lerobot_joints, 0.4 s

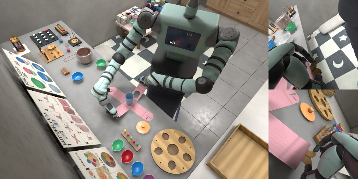R joints 34 28 -6 68 88 -90 -47, 567 -243 53, 14 -5 -99, 30 96 0, 20, tips 13 16 91, 14 61 92, 5 37 53. L joints 78 8 -99 91 94 -37 0, 245 -143 48, -14 4 -99, 30 96 0, 19, tips 15 -17 91, 15 -60 92, 5 -37 54. Torso joints 309. Base. Camera 963 53 992, -55 -21 -81, -37 93 2
{"right_j1.pos": 34.4, "right_j2.pos": 27.6, "right_j3.pos": -5.7, "right_j4.pos": 68.0, "right_j5.pos": 88.4, "right_j6.pos": -90.0, "right_j7.pos": -46.8, "right_grip.pos": 25, "right_thumb_x.pos": 13.1, "right_thumb_y.pos": 16.0, "right_thumb_z.pos": 91.0, "right_index_x.pos": 13.8, "right_index_y.pos": 60.7, "right_index_z.pos": 91.8, "right_middle_x.pos": 5.4, "right_middle_y.pos": 37.3, "right_middle_z.pos": 52.6, "left_j1.pos": 78.0, "left_j2.pos": 7.8, "left_j3.pos": -99.2, "left_j4.pos": 90.9, "left_j5.pos": 94.2, "left_j6.pos": -37.4, "left_j7.pos": -0.2, "left_grip.pos": 24, "left_thumb_x.pos": 14.5, "left_thumb_y.pos": -16.8, "left_thumb_z.pos": 90.7, "left_index_x.pos": 14.5, "left_index_y.pos": -60.2, "left_index_z.pos": 91.6, "left_middle_x.pos": 5.2, "left_middle_y.pos": -37.1, "left_middle_z.pos": 53.8, "t1.pos": 309.1, "forward.pos": 0.0, "left.pos": 0.0, "turn_left.pos": 0.0}

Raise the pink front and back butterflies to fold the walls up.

{"right_j1.pos": 25.1, "right_j2.pos": 30.3, "right_j3.pos": -5.7, "right_j4.pos": 91.0, "right_j5.pos": 83.0, "right_j6.pos": -87.5, "right_j7.pos": -39.9, "right_grip.pos": 7, "right_thumb_x.pos": 13.4, "right_thumb_y.pos": 20.8, "right_thumb_z.pos": 89.3, "right_index_x.pos": 14.9, "right_index_y.pos": 53.8, "right_index_z.pos": 89.7, "right_middle_x.pos": 5.4, "right_middle_y.pos": 37.4, "right_middle_z.pos": 52.5, "left_j1.pos": 79.1, "left_j2.pos": 7.6, "left_j3.pos": -91.1, "left_j4.pos": 82.4, "left_j5.pos": 120.6, "left_j6.pos": -50.7, "left_j7.pos": -12.2, "left_grip.pos": 5, "left_thumb_x.pos": 14.2, "left_thumb_y.pos": -20.7, "left_thumb_z.pos": 89.4, "left_index_x.pos": 15.1, "left_index_y.pos": -56.0, "left_index_z.pos": 90.3, "left_middle_x.pos": 5.2, "left_middle_y.pos": -37.1, "left_middle_z.pos": 55.8, "t1.pos": 309.1, "forward.pos": 0.0, "left.pos": 0.0, "turn_left.pos": 0.0}
